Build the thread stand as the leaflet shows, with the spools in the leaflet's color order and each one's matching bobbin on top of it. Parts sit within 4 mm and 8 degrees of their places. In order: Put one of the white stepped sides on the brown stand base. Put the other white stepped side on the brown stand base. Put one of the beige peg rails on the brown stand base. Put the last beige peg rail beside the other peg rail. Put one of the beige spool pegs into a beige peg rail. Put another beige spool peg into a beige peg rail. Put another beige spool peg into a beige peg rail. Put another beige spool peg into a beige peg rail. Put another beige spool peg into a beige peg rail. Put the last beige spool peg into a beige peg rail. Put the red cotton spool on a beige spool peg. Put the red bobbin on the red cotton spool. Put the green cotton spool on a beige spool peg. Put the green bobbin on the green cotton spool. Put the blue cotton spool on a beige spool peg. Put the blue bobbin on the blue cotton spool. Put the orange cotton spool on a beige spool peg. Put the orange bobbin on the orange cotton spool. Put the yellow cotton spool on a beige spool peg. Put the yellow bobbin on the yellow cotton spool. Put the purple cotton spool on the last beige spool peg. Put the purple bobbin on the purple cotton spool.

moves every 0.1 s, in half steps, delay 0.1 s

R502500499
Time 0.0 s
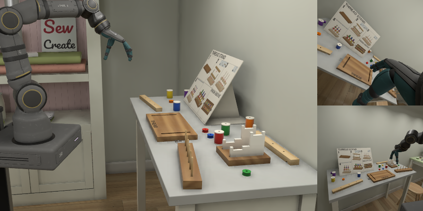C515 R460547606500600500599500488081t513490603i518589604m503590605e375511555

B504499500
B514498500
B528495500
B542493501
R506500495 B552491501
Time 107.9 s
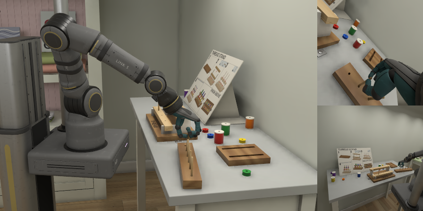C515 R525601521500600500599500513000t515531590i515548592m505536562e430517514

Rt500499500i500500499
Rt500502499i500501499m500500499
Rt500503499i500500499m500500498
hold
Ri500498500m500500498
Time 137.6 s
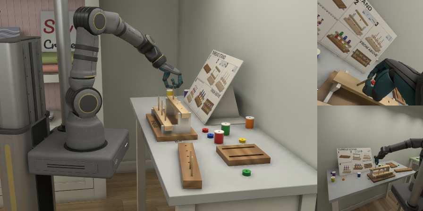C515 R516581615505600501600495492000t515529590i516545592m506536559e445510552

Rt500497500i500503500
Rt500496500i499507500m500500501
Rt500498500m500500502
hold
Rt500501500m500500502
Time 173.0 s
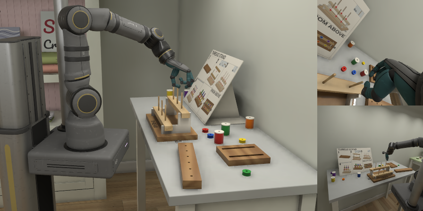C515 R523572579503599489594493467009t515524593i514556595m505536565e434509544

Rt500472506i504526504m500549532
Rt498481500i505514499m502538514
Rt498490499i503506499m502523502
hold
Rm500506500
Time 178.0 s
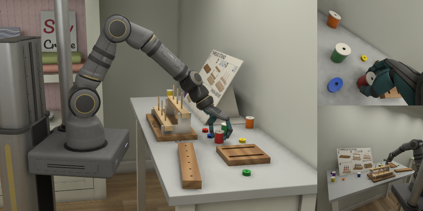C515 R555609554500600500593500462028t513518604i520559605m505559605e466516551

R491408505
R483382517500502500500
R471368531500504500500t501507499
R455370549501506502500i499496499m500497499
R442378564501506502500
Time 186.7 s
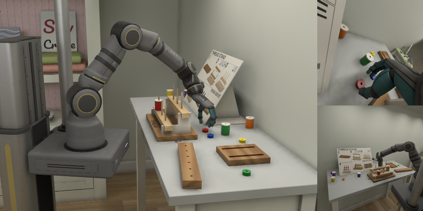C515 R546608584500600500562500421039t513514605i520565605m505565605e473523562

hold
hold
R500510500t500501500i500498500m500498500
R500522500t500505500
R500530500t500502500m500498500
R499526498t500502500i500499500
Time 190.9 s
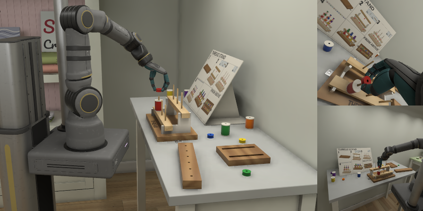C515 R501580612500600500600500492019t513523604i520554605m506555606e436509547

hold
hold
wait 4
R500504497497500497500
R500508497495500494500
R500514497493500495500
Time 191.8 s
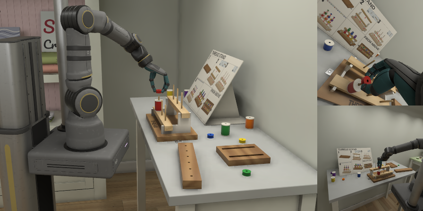C515 R500581612500600499600499492019t513523604i520554605m506555606e436509547

R500516497
R502516496
R503514497
R503512497
R502510499
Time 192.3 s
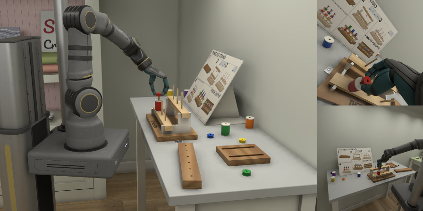C515 R501584612502600497600498492019t513523604i520554605m506555606e437509549

hold
Rm499495498
hold
hold
R502506499
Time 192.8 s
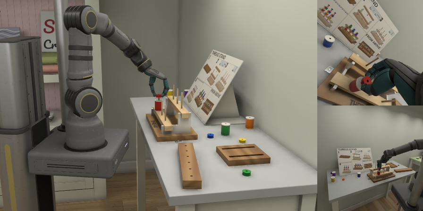C515 R500585612502600497600498492019t513523605i520554605m505554605e438509549

R502512499
R500518497
R500518497t500504499i500499500m500497499
Rt500501500m500499500
Rt500499500i500501500m500501500
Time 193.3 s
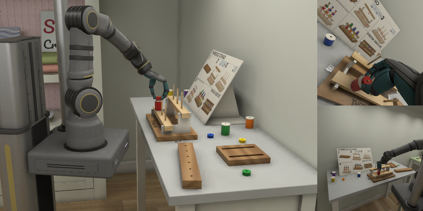C515 R500588612502600497600498492019t513523605i520554605m505554605e439510550

Rt500499500m500501500
R502500499t500498500i500503500m500502500
Rt500498500i500503500m500503500
Rt500495500i500506500m500506500
Rt500496500
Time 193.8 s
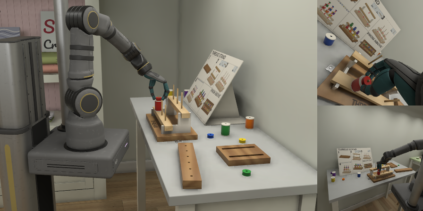C515 R500589612502600497600498492024t513520605i520557605m505557606e439510550

hold
Rt500499500
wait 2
R500484497
R503464497t500498500i500502500m501502500
R509438492t500493500i500508500m501507500
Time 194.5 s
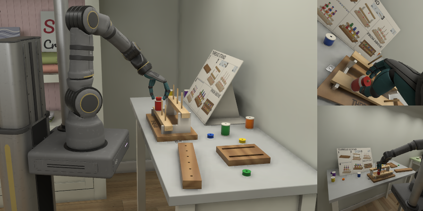C515 R500588612502600497600498492032t513517605i520561605m505562606e439510550

R522422486500502500500t500493500i500508500m500507500
R552420468
R584426451501502502500
R611448433
R626468425503502500500t500499500
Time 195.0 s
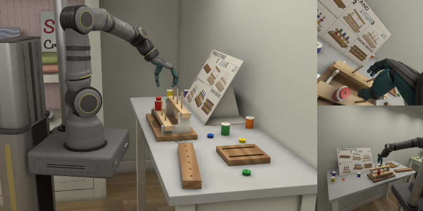C515 R510573607502600497600498491047t513510605i520569605m505569606e436509547

R633488421
R635500420503502500500
R635510420
R632522420503504500500
R629540423
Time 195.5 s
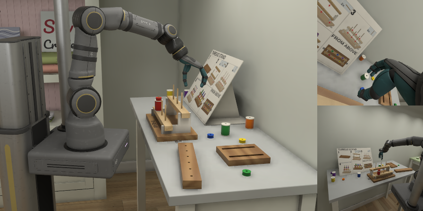C515 R537571591500600499599500490048t512509605i520569605m505569606e445510549

R621558426
R608582435502502499500
R590600445
R565606462
R540600476
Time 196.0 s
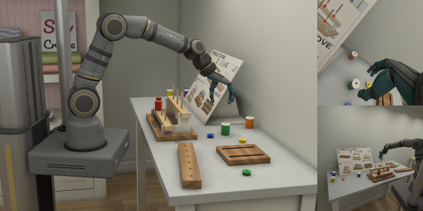C515 R559583578500600499599500488048t512509605i520569605m505569606e462514551

R519580489
R507558496502500499500
R502534499
hold
hold
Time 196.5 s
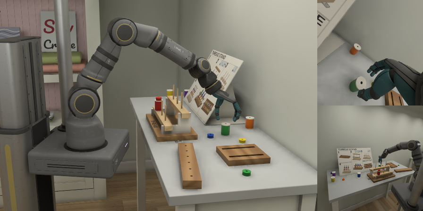C515 R564600575500600500599500488048t512509605i520569605m505569606e471519553

hold
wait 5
R500512500t500504500i500496500m500496500
R498526501i500498500m500497499
R498540501t500501500
R499544498t500501500i500499500m500499500
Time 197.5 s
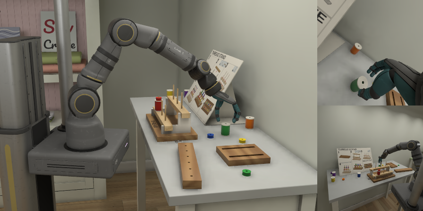C515 R564601576501600500599499488043t513511605i520567605m505567606e471519554

R500538497t500505500i500497500m500497500
R500530497t500501500i500499500m501500500
Rt500506499i500497499m500497499
R499508498t500499500i500499500m500501500
R500502500t500499500
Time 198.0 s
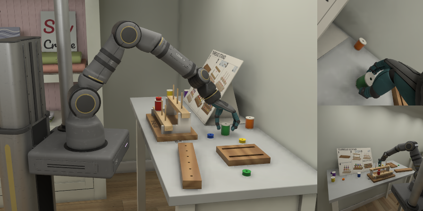C515 R564609575500600500599500488038t513515605i520565605m505565605e474521556

Rt500502500i500498500m500498500
Rt500505500i500495500m500495500
hold
Rt500504500i500496500m500496500
Rt500499500i500501500m500496500
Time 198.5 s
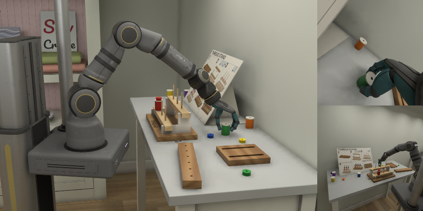C515 R564609576501600500599499488031t513518605i520561605m505562605e474521556

Ri500501500m500498500
Rt500505499i500498500m500499500
Rt501508499i500496500
Rt500506499i500497499
Rm500498499
hold
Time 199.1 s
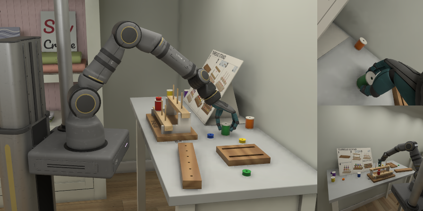C515 R564609576501600500599499488028t513519604i520560605m505560605e474521556

hold
R497478500t501505499i499497500
R493456504
R476422518500496500500
R454400535501492502500
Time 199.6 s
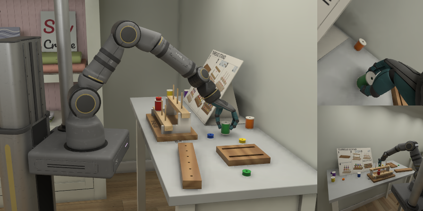C515 R564608576501600500599499488028t513519604i520560605m505560605e473520555

R431390555501488502500
R413392568500484500500t500506499m500497499
R404400578500482500500t500507499i500496499
R398406584498482501500
R395412586500482503500
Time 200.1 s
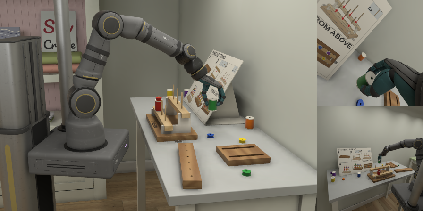C515 R552588585501600501600499495028t513519604i520560605m505559605e457513552

R392416586500480503500
R390418587500480500500
R392424586500480500500
R401444581500482500500
R414470569500484503500
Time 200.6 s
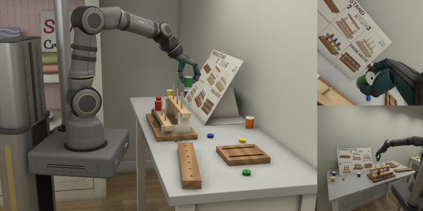C515 R527568605501600500599499510028t512519604i520560605m505559605e443510549

R441500545
R470518523
R488520508
hold
hold
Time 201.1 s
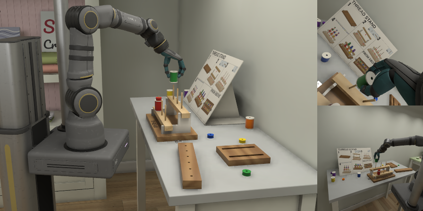C515 R515567615501600500599500517028t512519604i520560605m505559605e440509548

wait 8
R503500497
hold
hold
R503502497500498500500
R502504496
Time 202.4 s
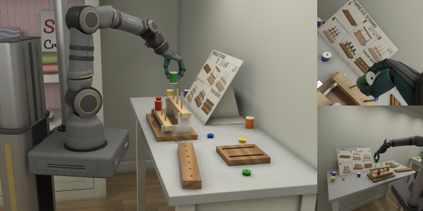C515 R515567615500600500599500517028t512519604i520560605m505559605e440509548

R502506496
R502508496
R502508499
R502510499501500502500
R502508499
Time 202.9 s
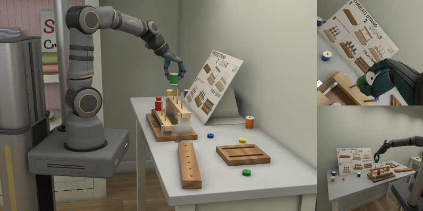C515 R516569615500600500598500518028t512519604i520560605m505559605e440509548

R500508497
R500512497
R500516497
R502526499
R503534497
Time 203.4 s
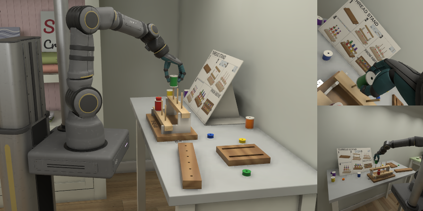C515 R516571615500600501598500518028t512519604i520560605m505559605e440509549

R503542497
R500546497
R500544497
R500540497
R502532499
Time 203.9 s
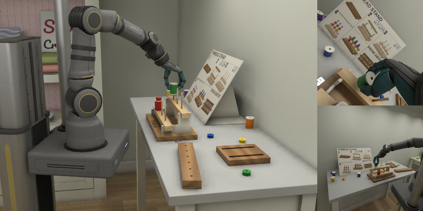C515 R516580615500600500598500518028t512519604i520560605m505559605e442510550

R502524499t501505499i499497500m500498500
R500514500t500502500i500499500m500499500
Rt500499500i500501500m500501500
Rt500499500i500501500m500501500
Rt500498500i500502500m500502500
